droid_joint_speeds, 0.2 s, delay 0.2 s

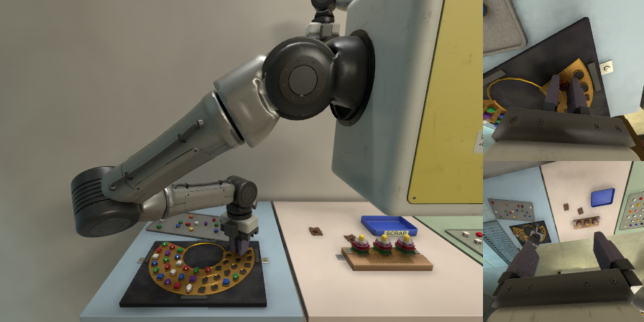R joints 124 4 -99 67 124 -97 63, 525 46 569, 0 0 -100, 0 -100 0, 94. L joints 4 60 -42 126 43 -82 15, 291 308 35, 0 0 -100, -60 -80 0, 17. Torso joints 420. Camera -340 317 456, 97 -2 -25, -2 -100 1

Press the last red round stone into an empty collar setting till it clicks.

[0.00, 0.00, 0.00, 0.00, 0.00, 0.00, 0.00, 0.00, 0.02, 0.04, 0.03, 0.07, 0.05, -0.05, 0.02, 0.70, 0.000]
